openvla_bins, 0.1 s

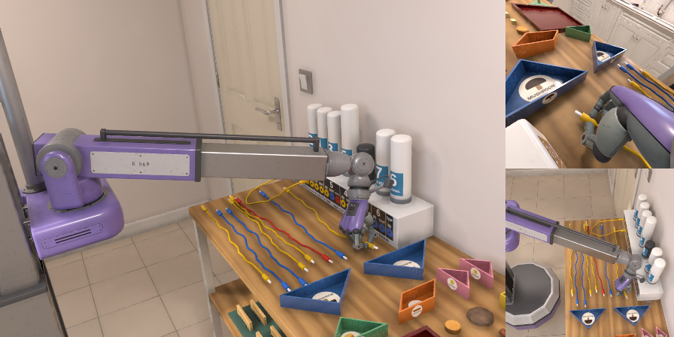R 323 218 1367, 44 85 29, -67 53 -53, 0, tips 17 37 105, 19 57 103, 7 32 71, -8 28 65, -17 31 56. Base. Camera 767, -11 -92 -38

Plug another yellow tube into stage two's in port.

124 115 121 125 130 126 0 128 126 130 127 130 130 128 128 128 128 128 128 128 128 128 128 128 128
